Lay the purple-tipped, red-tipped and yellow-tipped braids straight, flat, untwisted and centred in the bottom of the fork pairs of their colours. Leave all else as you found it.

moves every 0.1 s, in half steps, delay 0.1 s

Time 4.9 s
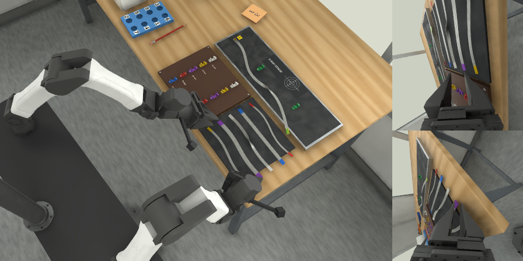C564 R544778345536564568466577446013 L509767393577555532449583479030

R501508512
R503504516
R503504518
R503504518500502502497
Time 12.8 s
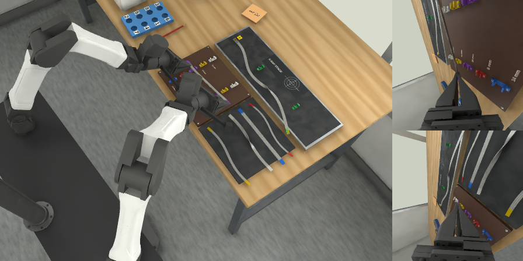C564 R518757405556559557453580463001 L486763451559557557454582466002

R519522489 L456490579504488500500
R537504469 L461488565
R539504459494512496500
R538508457 L470490552
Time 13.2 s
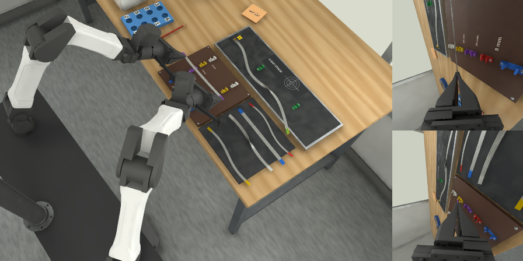C564 R515761411554557562453582466001 L482762459561557555455582465002

R533510463490516495500 L477492542
R528512474488518497500 L485494533506482502500
R523512484 L492500523506482504500
R517512493 L497506512
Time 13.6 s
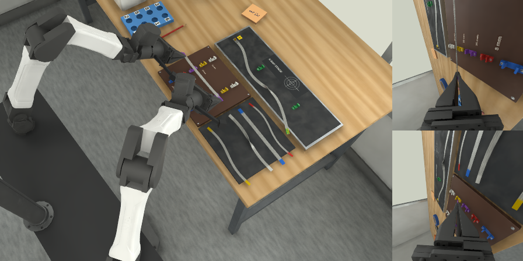C564 R514762411554559561452580464001 L483763459560557556455582464002

R506518496490514495500 L504506506504486504500
R500520498 L506508500
R500518498 L504508498
R498512500 L500512498
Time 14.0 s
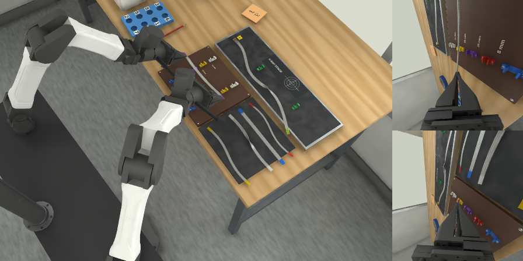C564 R514763412558559556452580465001 L484762458557557560456582463002

R500506500 L500512500
hold
hold
hold
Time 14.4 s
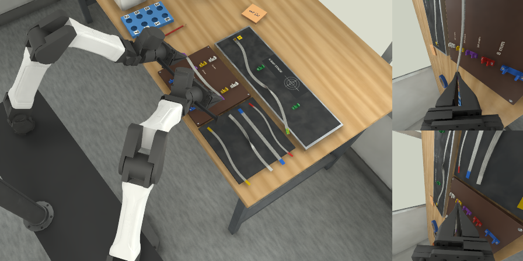C564 R514763413558560556452580464001 L484763458556557560456582463002

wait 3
R499532492 L501528510500496500500
R497556488500504500500 L503548516
R501564486 L499556510500498502500
R505552486 L494548505500500504500
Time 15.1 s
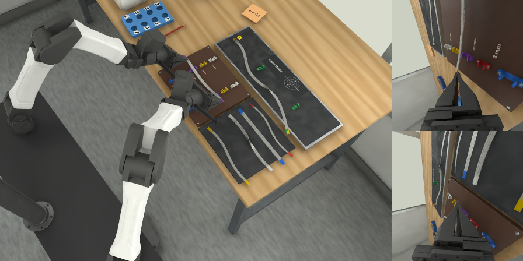C564 R514769412558559556452580465001 L484770458555558560455581463002

R504536496 L497530508500500500500
R506526500500502498500 L501520510500498498500
R510524505 L505520514
R513522507 L509520515502498500500
